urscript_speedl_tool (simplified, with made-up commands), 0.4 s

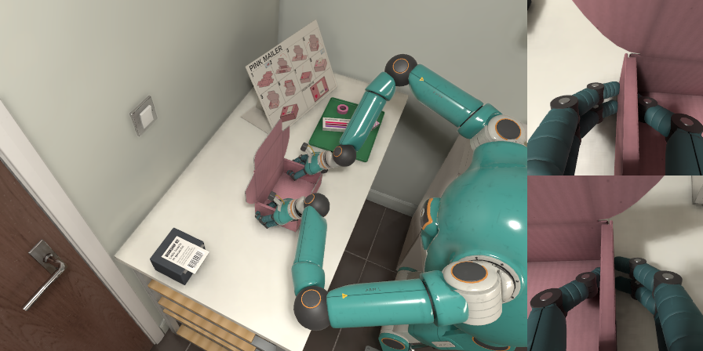R 103 1051 858, -64 70 33, 45 -1 89, 3, tips 0 -16 143, 12 5 146, -12 5 142. L -5 1044 662, -66 69 31, 43 1 90, 4, tips 0 19 144, 12 -1 145, -12 -2 145. Base. Camera 1880, 0 78 62, 100 0 0

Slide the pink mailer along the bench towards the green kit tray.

right: speedl(in_tool([0.000, 0.000, -0.002, 0.01, 0.00, 0.00]), a=5)
right: rq_move(255)
right: set_thumb([0.000, 0.000, 0.000])
right: set_index([0.000, 0.000, 0.000])
right: set_middle([0.000, 0.000, 0.000])
left: speedl(in_tool([0.000, 0.000, 0.000, 0.00, 0.00, 0.00]), a=5)
left: rq_move(255)
left: set_thumb([0.000, -0.002, 0.000])
left: set_index([0.000, 0.000, 0.000])
left: set_middle([0.000, 0.000, 0.002])
set_base([-0.002, 0.001, 0.000])
